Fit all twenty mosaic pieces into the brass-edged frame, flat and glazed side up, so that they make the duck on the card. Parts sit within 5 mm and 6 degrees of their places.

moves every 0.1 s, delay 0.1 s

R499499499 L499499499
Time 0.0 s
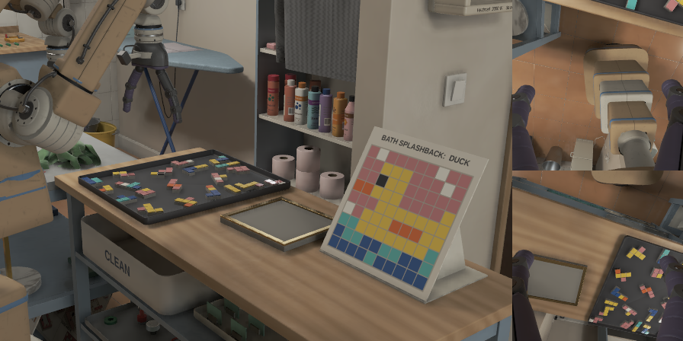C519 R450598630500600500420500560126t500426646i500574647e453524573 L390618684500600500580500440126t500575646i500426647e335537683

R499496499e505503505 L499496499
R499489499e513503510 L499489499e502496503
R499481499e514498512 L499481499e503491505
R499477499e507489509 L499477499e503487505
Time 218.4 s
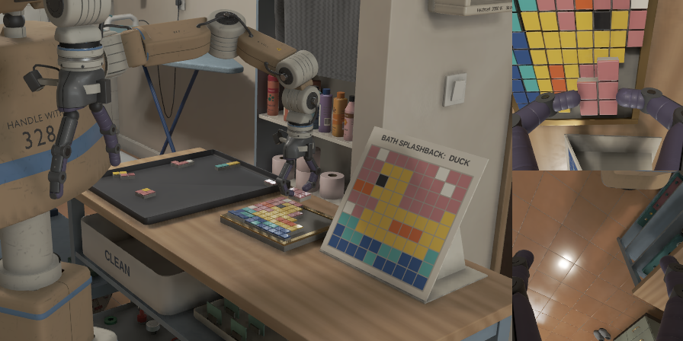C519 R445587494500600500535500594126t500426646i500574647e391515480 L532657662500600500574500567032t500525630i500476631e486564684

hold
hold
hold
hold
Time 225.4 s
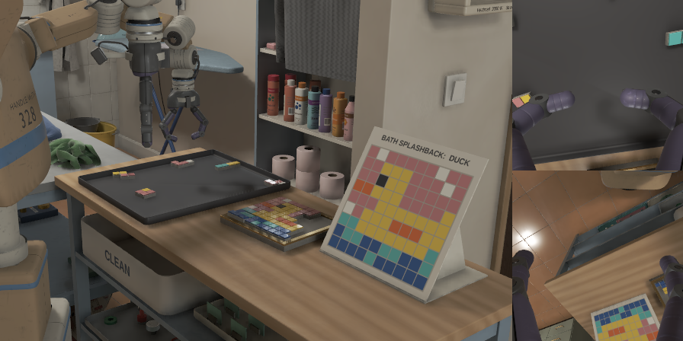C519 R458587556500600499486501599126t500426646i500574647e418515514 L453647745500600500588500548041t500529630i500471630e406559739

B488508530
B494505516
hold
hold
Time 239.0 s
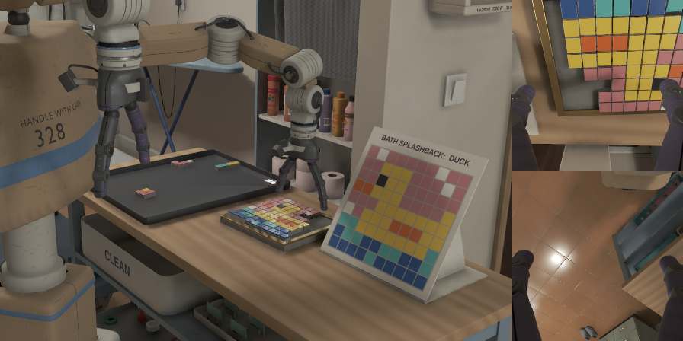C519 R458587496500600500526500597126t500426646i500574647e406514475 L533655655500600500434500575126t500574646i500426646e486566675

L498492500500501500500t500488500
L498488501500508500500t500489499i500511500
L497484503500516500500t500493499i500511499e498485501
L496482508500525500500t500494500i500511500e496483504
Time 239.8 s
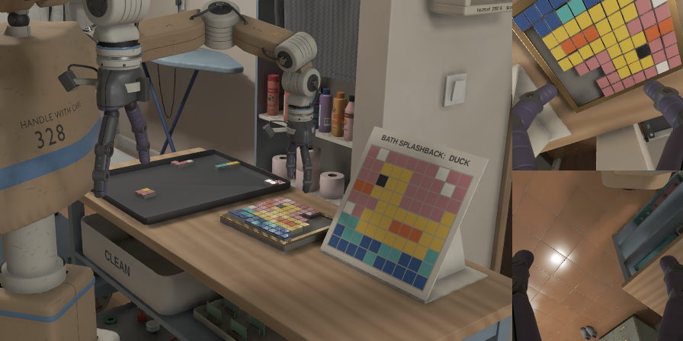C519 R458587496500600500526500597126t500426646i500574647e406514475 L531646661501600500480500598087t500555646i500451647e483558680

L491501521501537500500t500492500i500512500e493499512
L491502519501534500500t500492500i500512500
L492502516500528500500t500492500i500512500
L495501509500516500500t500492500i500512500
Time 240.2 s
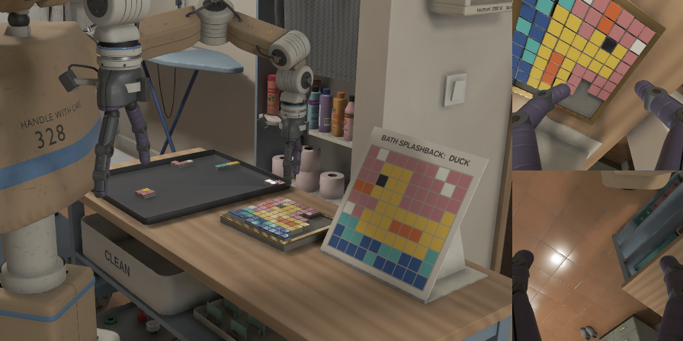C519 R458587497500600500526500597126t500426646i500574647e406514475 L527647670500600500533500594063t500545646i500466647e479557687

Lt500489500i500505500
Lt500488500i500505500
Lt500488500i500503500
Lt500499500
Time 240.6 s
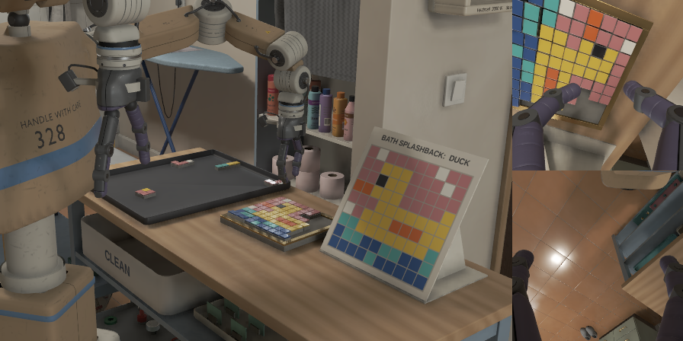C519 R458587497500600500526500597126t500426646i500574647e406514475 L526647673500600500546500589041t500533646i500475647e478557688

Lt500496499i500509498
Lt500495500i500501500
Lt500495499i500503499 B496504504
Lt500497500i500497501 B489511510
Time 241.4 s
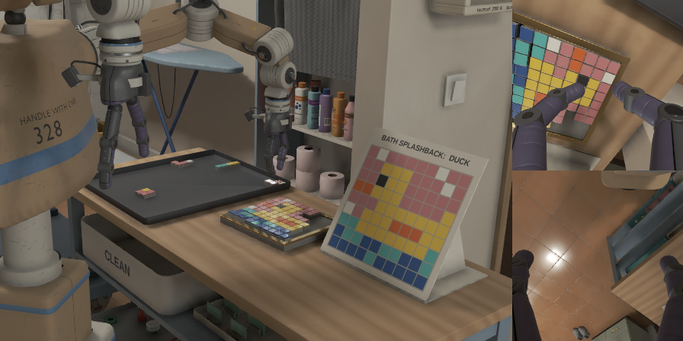C519 R457587509500600500521500598126t500426646i500574647e405514485 L516647688500600500541500591028t500523646i500479647e467557702

B462538537
B461539537
B462538536
B463537535
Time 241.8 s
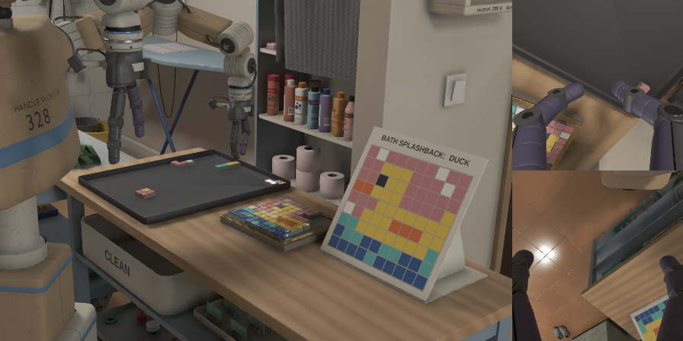C519 R452587536500600500510500599126t500426646i500574647e404514507 L492647721500600500531500595028t500523646i500479647e442557729

B466534533
B471529528
B477523522
B485515515
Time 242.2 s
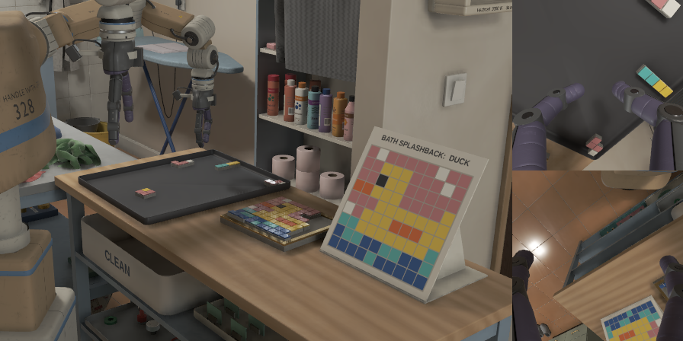C519 R446587560500600500500500600126t500426646i500574647e401514526 L467647748500600500522500598028t500523646i500479647e417557750

B493508507
hold
hold
hold
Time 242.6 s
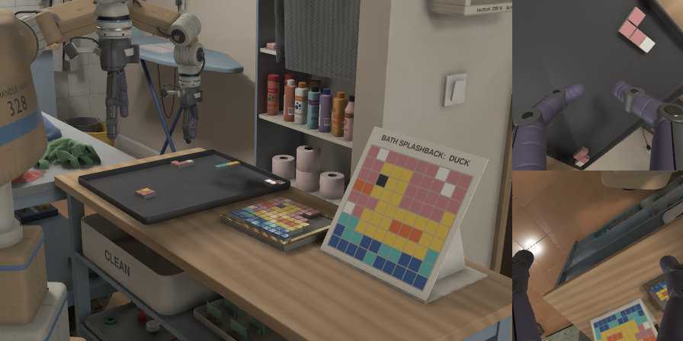C519 R444587566500600500498500600126t500426646i500574647e400514531 L460647755500600500519500598028t500523646i500479647e410557756

hold
hold
hold
hold
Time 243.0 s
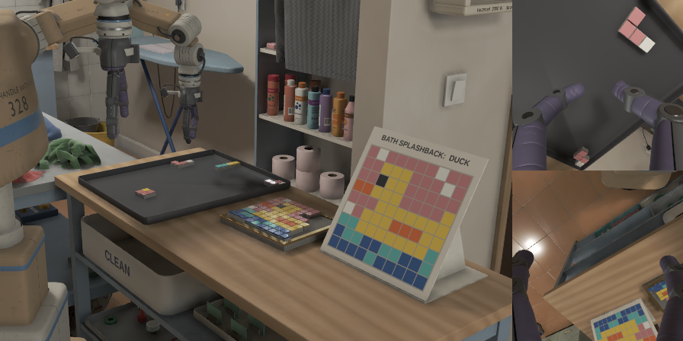C519 R444587566500600500498500600126t500426646i500574647e400514531 L460647755500600500519500598028t500523646i500479647e409557756

L497498504500512500500
L494499509500525500500e498505503
L493500512500531500500e497506504
L492501514500536500500e496504504
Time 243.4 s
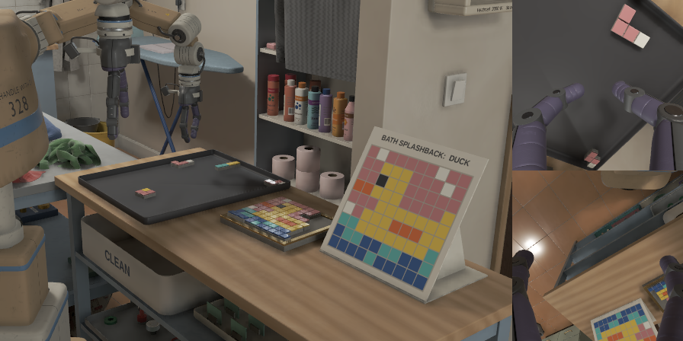C519 R444587566500600500498500600126t500426646i500574647e400514531 L460647757500600500537500593028t500523646i500479647e409557757

L493502514500537499500e497502503
L493503514500537499500e498506503
L494505513501538500500e498508503
L493507512501538500500e499507502
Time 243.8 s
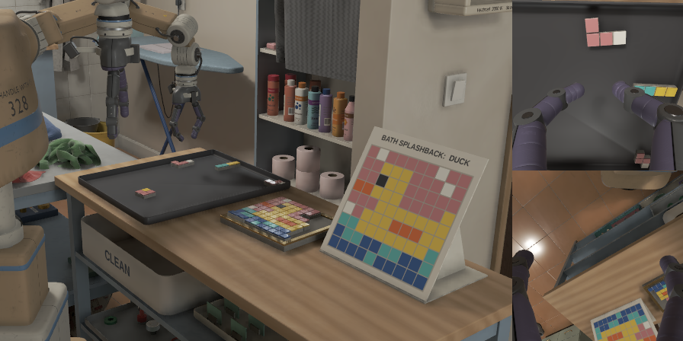C519 R444587566500600500498500600126t500426646i500574647e400514531 L457649763500600499580500560028t500523646i500479647e406559759

L494509510500538500500e499507502
L495511509500538500500e500508502
L495512508501537500500e501513502
L496513506501537499500
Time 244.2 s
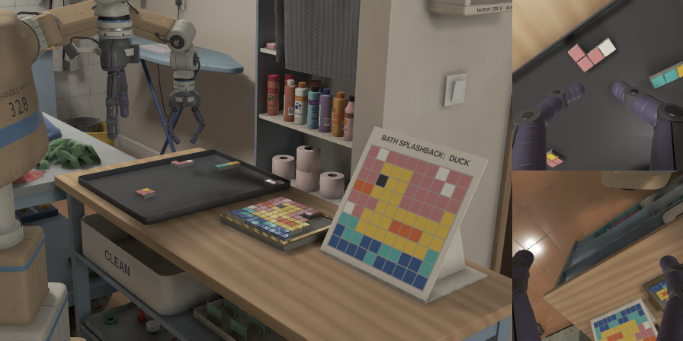C519 R444587566500600500498500600126t500426646i500574647e400514531 L455654769500600500600500506028t500523646i500479647e405563761

L497514504500537499500
L498514502500538500500e505511498
L498514501500537500500e505513498
L498514500500533499500e502512499
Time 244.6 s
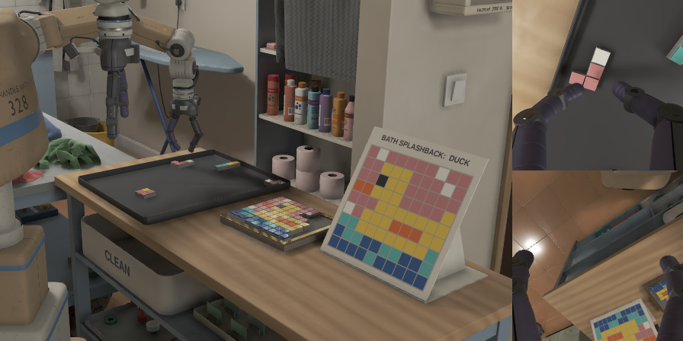C519 R444587566500600500498500600126t500426646i500574647e400514531 L454661771500600500587500450028t500523646i500479647e406567761

L498512499500521499500e502511499
L498509499
L499505499
L499502499
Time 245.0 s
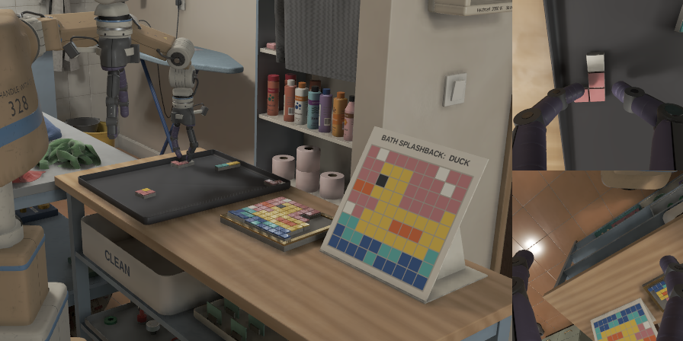C519 R444587566500600500498500600126t500426646i500574647e400514531 L454667771500600499567500426028t500523646i500479647e406572761

L499500499
hold
hold
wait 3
L498498500
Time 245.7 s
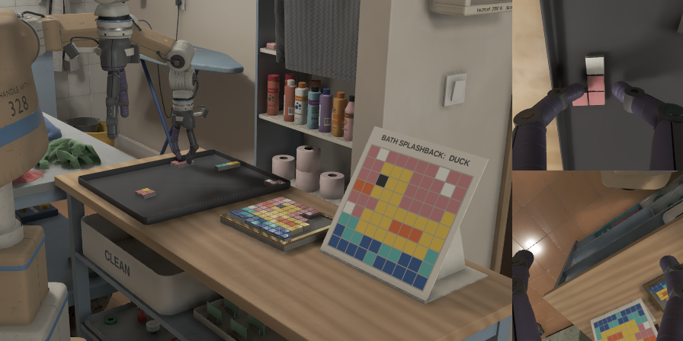C519 R444587566500600500498500600126t500426646i500574647e400514531 L454668771500600500567499426028t500523646i500479647e406572760

hold
hold
hold
L499501498
L499504498501500500500
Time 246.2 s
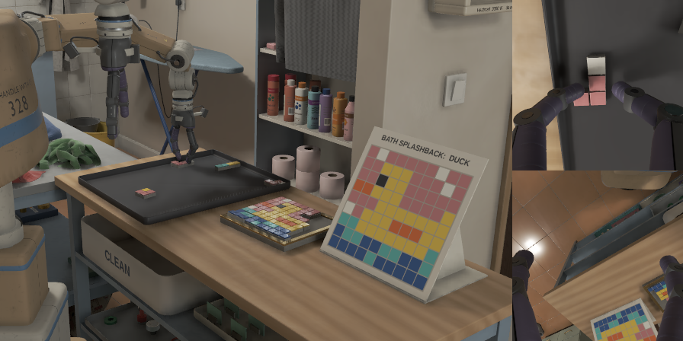C519 R444587566500600500498500600126t500426646i500574647e400514531 L454668772500600500567499426028t500523646i500479647e406572761

L498505499
L498505499
L499502499
hold
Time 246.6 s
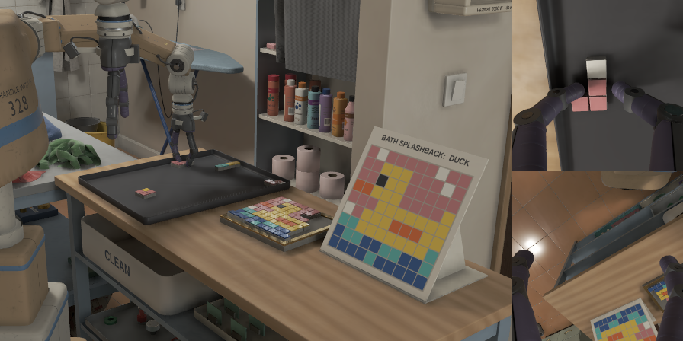C519 R444587566500600500498500600126t500426646i500574647e400514531 L453671772500600500567500426028t500523646i500479647e407574760

hold
Lt500496500i500505500
hold
Lt500496500i500505500
Lt500496500i500505500
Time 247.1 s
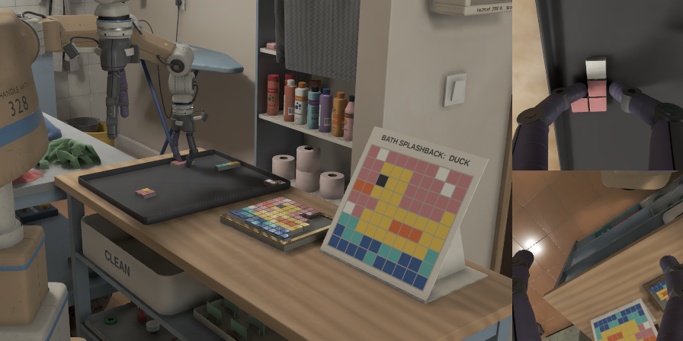C519 R444587566500600500498500600126t500426646i500574647e400514531 L454671772500600500567500426021t500520646i500482647e407574760

Lt500496500i500505500
Lt500496500i500503500
Lt500498499i500505498
Lt500495498i500510496
Lt500492497i500514494
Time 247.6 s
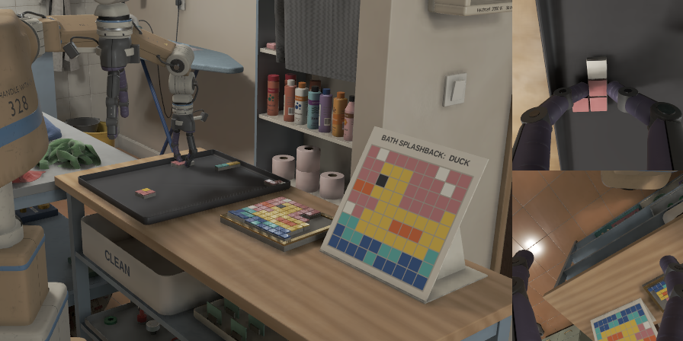C519 R444587566500600500498500600126t500426646i500574647e400514531 L453671772500600500567500426016t500517646i500485647e407574760

Lt500492497
Lt500491497i500513495
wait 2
L499495499
L499490499500499500500
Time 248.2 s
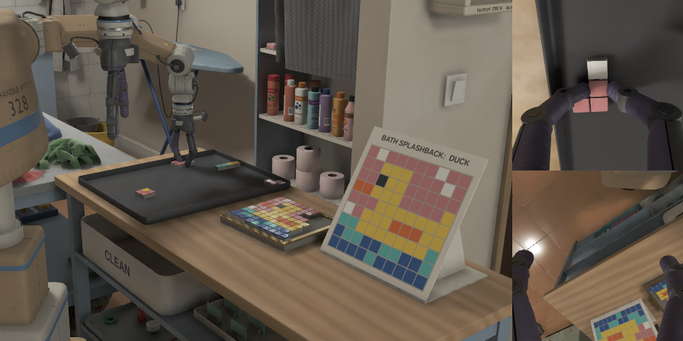C519 R444587566500600500498500600126t500426646i500574647e400514531 L453671772500600500567500426014t500517646i500486646e407574760

L499483498500492500500
L499477497500483500500
L497475490500474500500
L495475482500468500500
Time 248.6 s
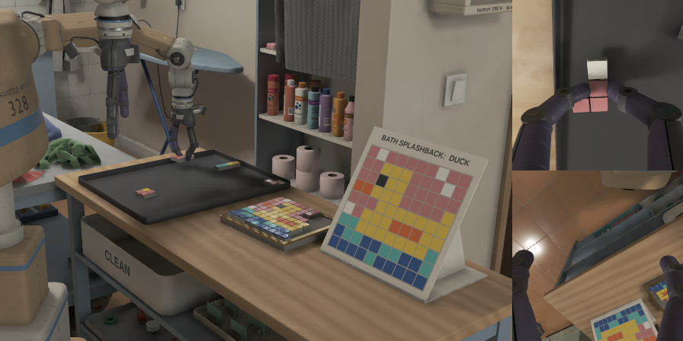C519 R444587566500600500498500600126t500426646i500574647e400514531 L454665771500600500576500435014t500517646i500486646e405571761

L493483474500465500500
L493493469500465501500
L493497467499465501500e501497498
L493498468499467500500e502496500
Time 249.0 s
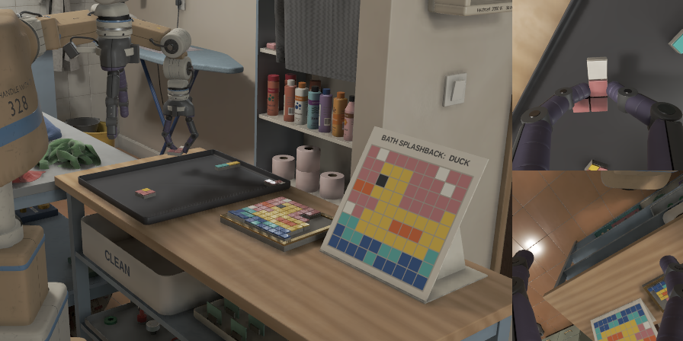C519 R444587566500600500498500600126t500426646i500574647e400514531 L451658761501600501598500481014t500517646i500486646e401569764

L493497472500473500500e502500498
L494496478500481500500e504497496
L496495485499490500500e503495498
L498494491e504494496
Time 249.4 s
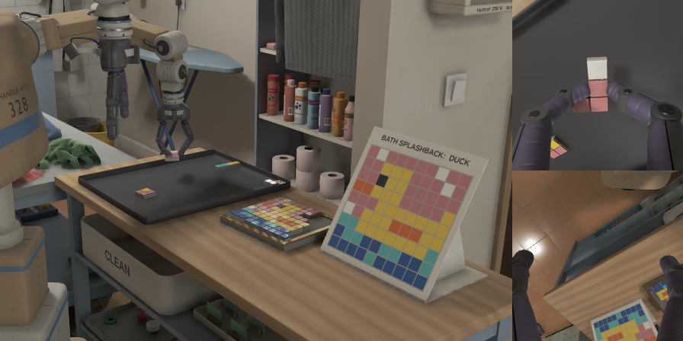C519 R444587566500600500498500600126t500426646i500574647e400514531 L449658750500600501598499521014t500517646i500486646e401568764

Le502498499
hold
hold
L499498499
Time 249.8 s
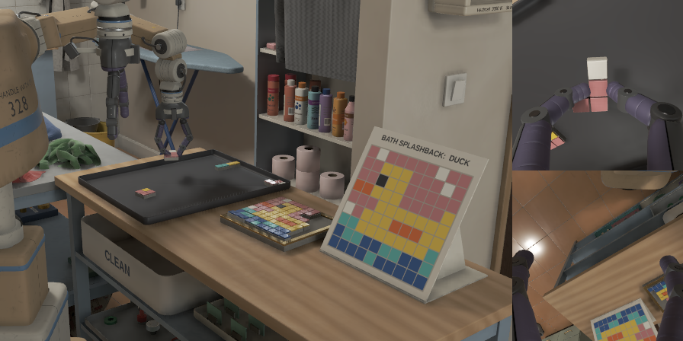C519 R444587566500600500498500600126t500426646i500574647e400514531 L449657747500600500597500524014t500517646i500486646e402567763

hold
B504497493
B511490482
B519482470
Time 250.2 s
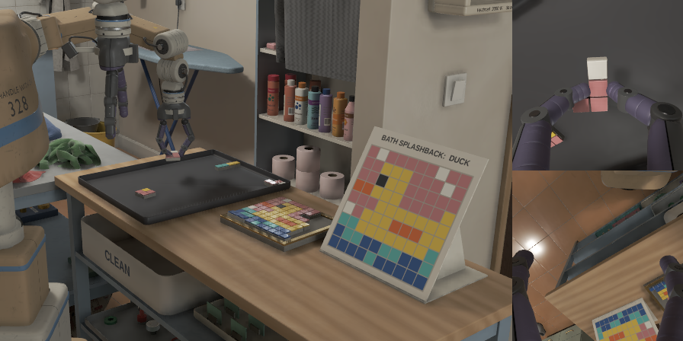C519 R444586565500600499499501600126t500426646i500574647e400514530 L451657745501600500598499522014t500517646i500486646e403567763

B526476458
B532470448
B535466442
B539463436
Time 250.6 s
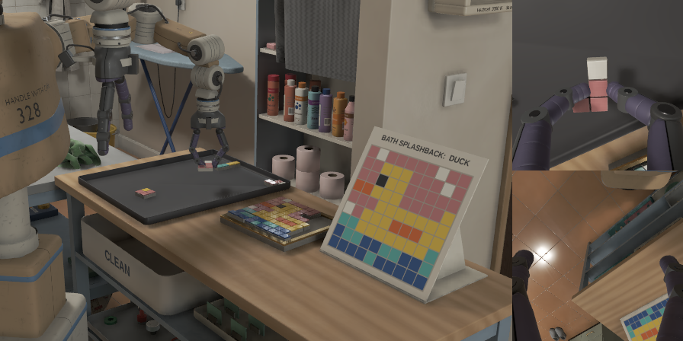C519 R447587541500600500513500599126t500426646i500574647e398514516 L479657719500600500600500508014t500517646i500486646e430567746

B540462434
B539462435
L498498499 B536465441
B533469447
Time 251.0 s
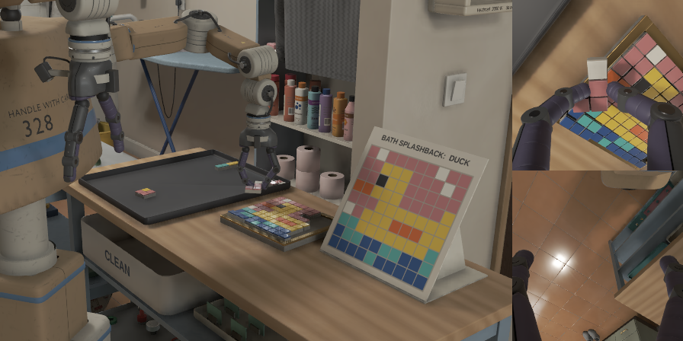C519 R444587508500600500532500595126t500426646i500574647e391514493 L511657677500600500599500489014t500517646i500486646e468567713

B527474456
B521480465
B514488478
B506495490
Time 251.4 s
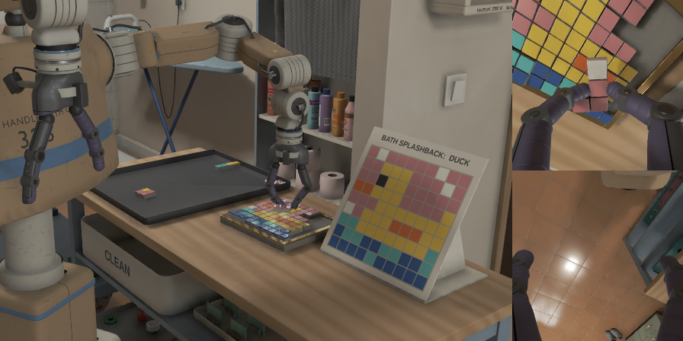C519 R438587488500600500544500590126t500426646i500574647e384514479 L525657648500600500597500476014t500517646i500486646e490567686

hold
hold
hold
hold
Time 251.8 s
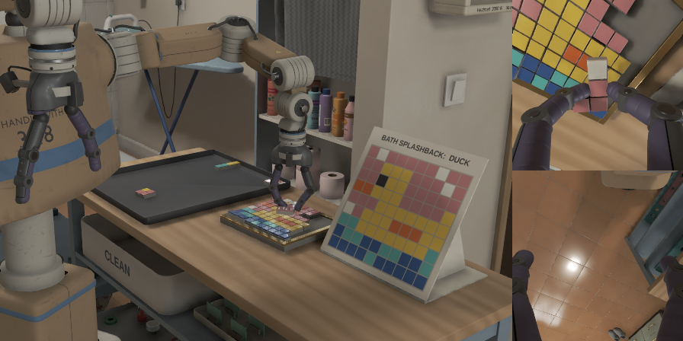C519 R438587488500600500544500590126t500426646i500574647e383514477 L526657646500600500597499476014t500517646i500486646e492567682

hold
hold
hold
R498499500 L507498505500490500500
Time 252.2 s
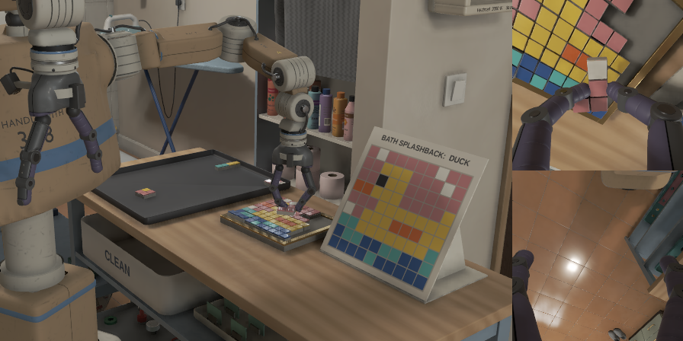C519 R438587488500600500544500590126t500426646i500574647e383514477 L526657646500600500597500476014t500517646i500486646e492567682

L516498509500480500500
L520499512500475499500
L522499514500471499500
L524499514500470499500t500491496i500512496
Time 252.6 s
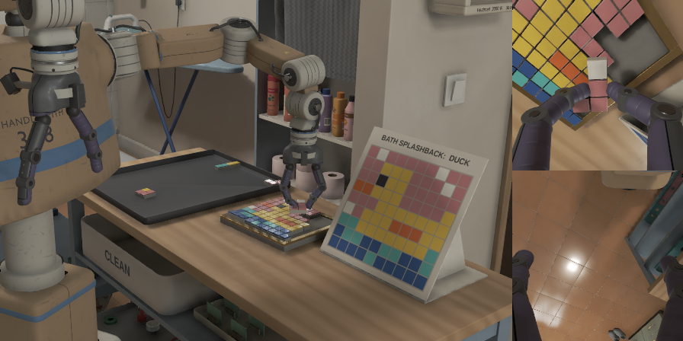C519 R438587488500600500544500590126t500426646i500574647e383514477 L534657651500600500600500507014t500517646i500486646e493567681

L524500514500470499500
L523504514500470499500
L521507513500472499500
L516509509500478498500
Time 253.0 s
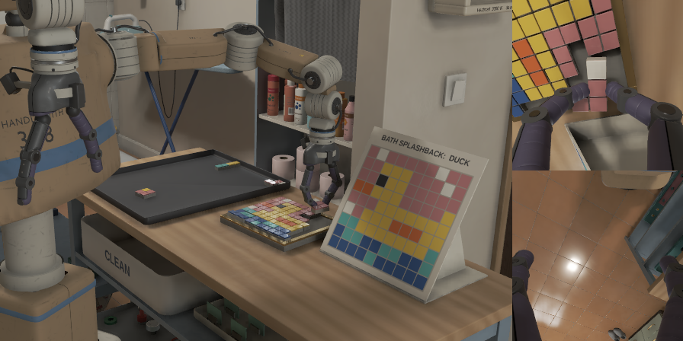C519 R438587488500600500544500590126t500426646i500574647e383514477 L545659657501600499586500550014t500516645i500485647e496570675

L510510506501486498500
L503508503501494499500
L500505501
L499502499
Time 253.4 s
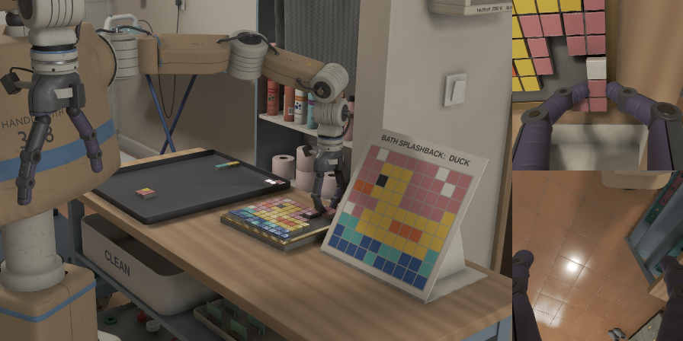C519 R438587488500600500544500590126t500426646i500574647e383514477 L549664659502600500576499565014t500516645i500485647e498574669

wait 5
L498498499
hold
L498498499t500492497i500514494
hold
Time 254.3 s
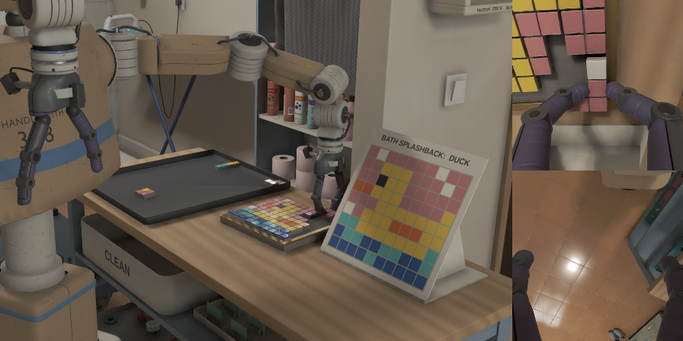C519 R438587488500600500544500590126t500426646i500574647e383514477 L550664659502600500576498565014t500516645i500485647e499574669

hold
L499501500499499501500
L499504500
L498504500
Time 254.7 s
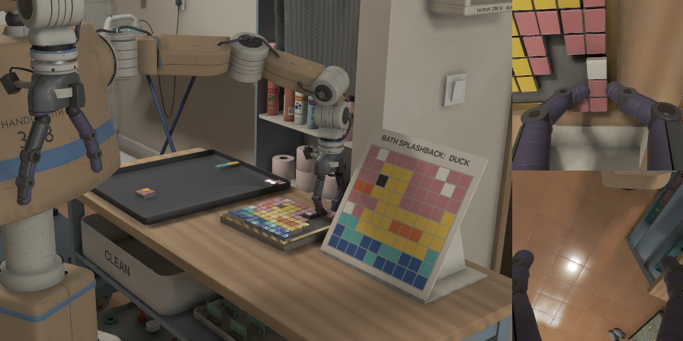C519 R438587488500600500544500590126t500426646i500574647e383514477 L550665659501600499575500566014t500516645i500485647e499575668

L497502500500499500500
L497500500
L498500500
hold
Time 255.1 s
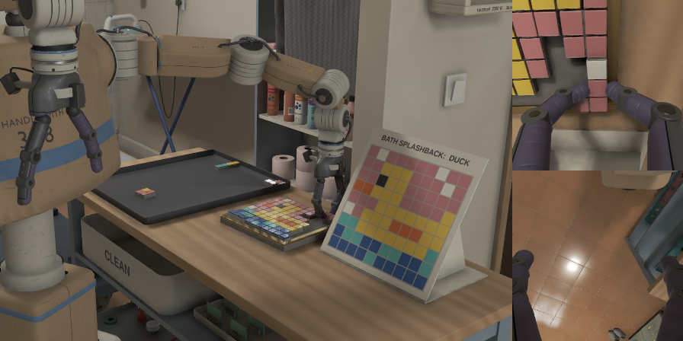C519 R438587488500600500544500590126t500426646i500574647e383514477 L550667659501600499575500567014t500516645i500485647e499576667

hold
hold
Lt500496499i500507498
Lt500499500i500500501
Lt500502500i500498500
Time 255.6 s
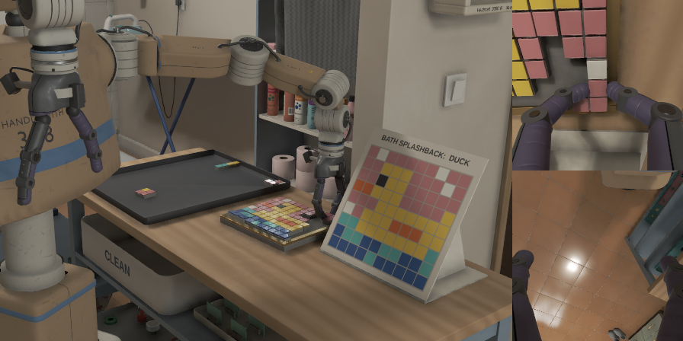C519 R438587488500600500544500590126t500426646i500574647e383514477 L550667659501600499575500566015t500516646i500485647e499577667

L498498499t500504500i500497500
hold
Lt500501500
hold
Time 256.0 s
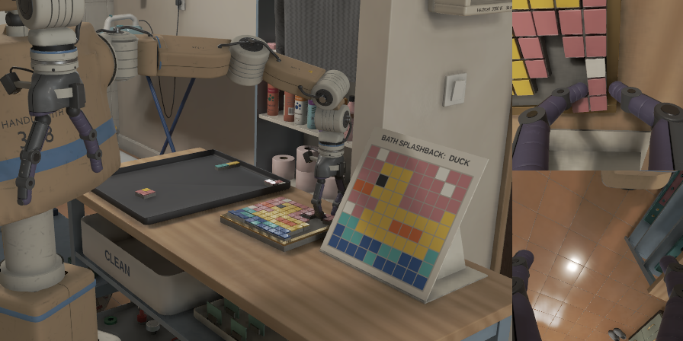C519 R438587488500600500544500590126t500426646i500574647e383514477 L550667659501600499575500566021t500520646i500482647e499577667

hold
L498496500t500499500
L498492500
L498486500
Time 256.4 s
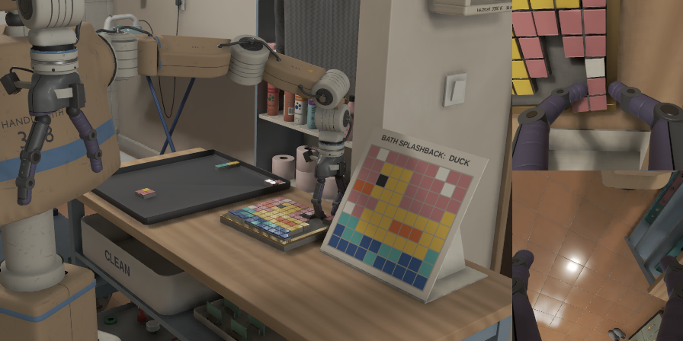C519 R438587488500600500544500590126t500426646i500574647e383514477 L550666659501600499575500566021t500519646i500482647e499576667

L498478499t500501500i500498499
L497472499
L497468499501500501500
L498474499t500501500e502483492
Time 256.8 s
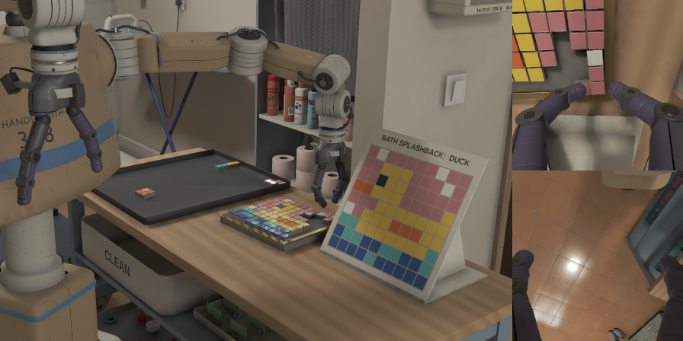C519 R438587488500600500544500590126t500426646i500574647e383514477 L550657659501600499575500567023t500520646i500480646e499572669

L498486499e502490494
hold
hold
hold
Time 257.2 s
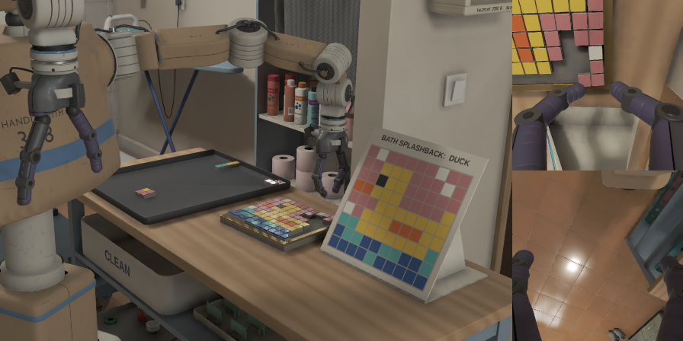C519 R438587488500600500544500590126t500426646i500574647e383514477 L550652659500600500575500566024t500520646i500480646e499567668

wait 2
Lt500508503i500492503
Lt500524505i500475505
Lt500541503i500458502
Lt500545497i500456497
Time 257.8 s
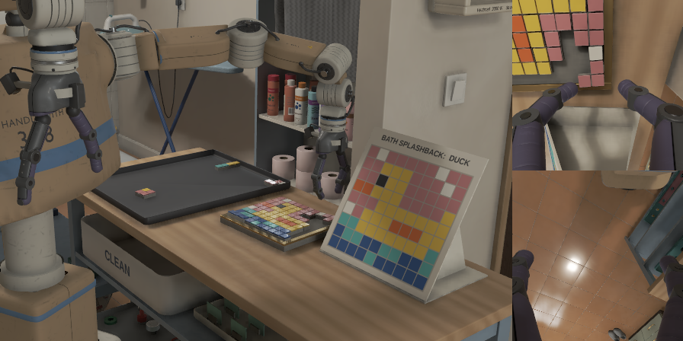C519 R438587488500600500544500590126t500426646i500574647e383514477 L550652659500600500575500566055t500536650i500465651e499567668

Lt500530495i500468495
Lt500515496
hold
hold
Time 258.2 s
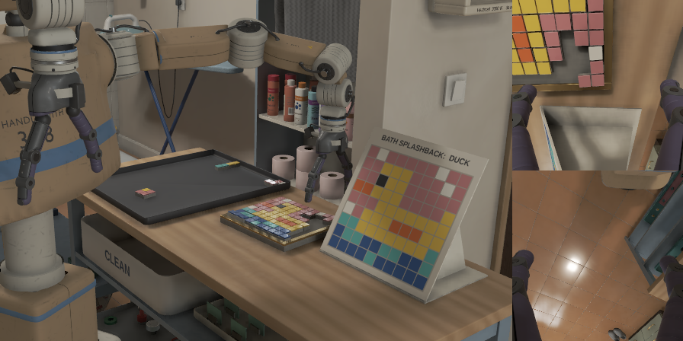C519 R438587488500600500544500590126t500426646i500574647e383514477 L550652659500600500575500566126t500574646i500427647e499567668

hold
L497492499500499500500t500494500i500506500
L496486497500496500500t500487500i500512500
L491481489500488500500i500512500e498488504
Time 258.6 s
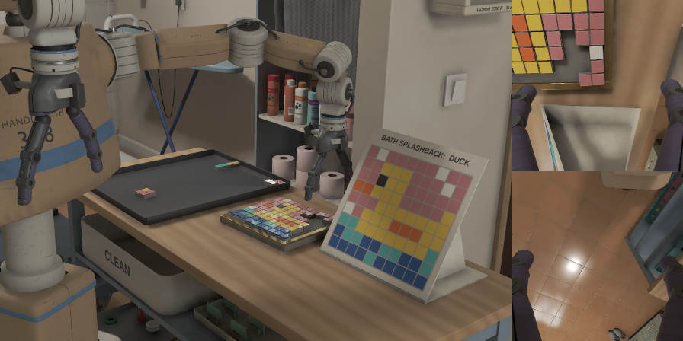C519 R438587488500600500544500590126t500426646i500574647e383514477 L550650659500600500574500568125t500571646i500430647e499566668

L484481481500479500500t500490500i500511500e495482508
L479491474500474500500t500493500i500511500e496487506
L477504472500475500500t500495500i500511500
L485505481500485500500t500495500i500511500
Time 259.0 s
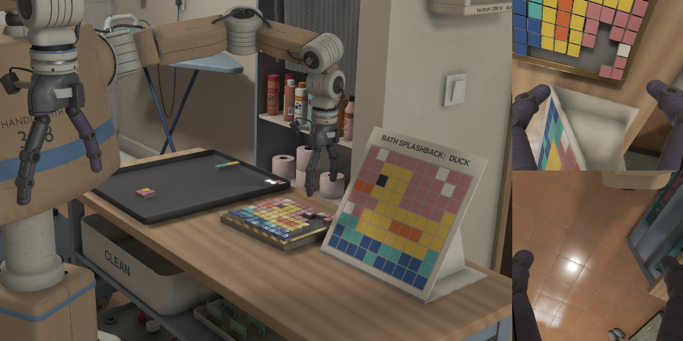C519 R438587488500600500544500590126t500426646i500574647e383514477 L543646650501600500549499587097t500558647i500445647e496561672

Lt500494500i500511498
L498499499499499501500t500493499i500511493
Lt500492500i500512488
Lt500492498i500512486
